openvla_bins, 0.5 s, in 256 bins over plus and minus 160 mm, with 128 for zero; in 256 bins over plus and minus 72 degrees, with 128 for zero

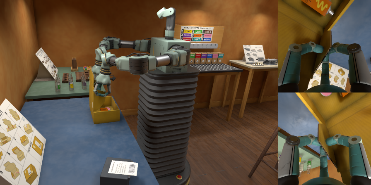R -323 -56 1463, -24 93 28, -66 5 -75, 3, tips 0 -12 129, 10 5 130, -6 0 123. L -245 24 1253, -24 93 26, 96 26 -6, 1, tips 0 9 129, 9 -6 131, -6 -1 128. Base. Camera 660, 5 -94 -35

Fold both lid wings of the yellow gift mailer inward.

129 130 129 127 127 130 6 128 131 127 126 127 127 131 126 126 130 130 129 127 127 130 10 128 127 127 128 128 127 128 128 127 128 128 128
